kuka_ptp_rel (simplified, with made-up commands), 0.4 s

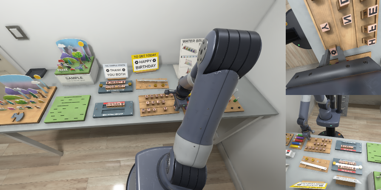R joints 16 35 107 0 38 72, 414 -102 32, 0 0 -100, 100 3 0, 25. Torso joints 486. Base. Camera 16 148 685, 62 -5 -78, -7 -100 0

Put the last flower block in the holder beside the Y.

PTP_REL {A1 -0.05, A2 -1.64, A3 -0.30, A4 -0.01, A5 1.93, A6 0.07}
GRIP(0.0)
